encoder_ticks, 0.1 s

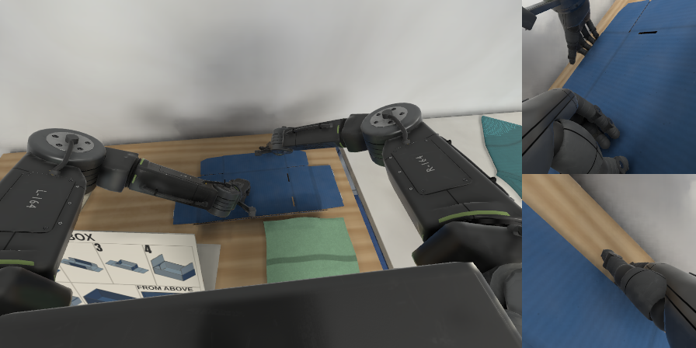R joints 77 18 -121 68 54 -40 78, 594 -101 4, -14 0 -99, 99 2 -14, 0, tips 54 80 67, 19 67 88, 4 71 93, -11 66 89, -27 87 86. L joints 77 22 -127 108 16 -56 102, 431 20 20, 0 0 -100, -92 38 0, 19, tips 12 -25 104, 18 -58 107, 3 -55 106, -10 -53 102, -24 -54 92. Torso joints 772. Base. Head -6 57. Camera 124 -7 648, 53 -5 -84, -10 -99 0
2925,2256,668,2827,2664,1592,2937,0,54,80,67,19,67,88,4,71,93,-11,66,89,-27,87,86,2929,2301,604,3277,2234,1416,3213,19,12,-25,104,18,-58,107,3,-55,106,-10,-53,102,-24,-54,92,772,0,0,2048,1982,2700

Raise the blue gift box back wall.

2926,2257,668,2828,2663,1591,2938,0,54,81,67,19,68,88,4,71,93,-11,66,89,-27,86,87,2915,2309,603,3297,2215,1397,3220,16,12,-26,104,18,-55,106,3,-53,105,-10,-53,102,-23,-53,92,772,0,0,2048,1983,2700
